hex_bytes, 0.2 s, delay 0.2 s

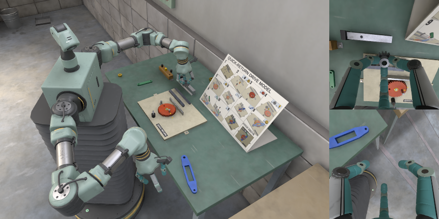R -42 922 531, 29 94 -16, -64 7 -77, 75, tips 0 -46 147, 39 23 146, -39 22 146. L 116 954 1220, 14 99 8, 90 -10 -42, 19, tips 0 19 146, 16 -10 146, -13 -7 144. Base. Camera 1057, -1 70 72, 100 1 0

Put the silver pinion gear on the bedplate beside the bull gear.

8008008008008008007848008008008008008008008008006026EA7B27F67B48F7F8180080080080C8127FF800800800800800800
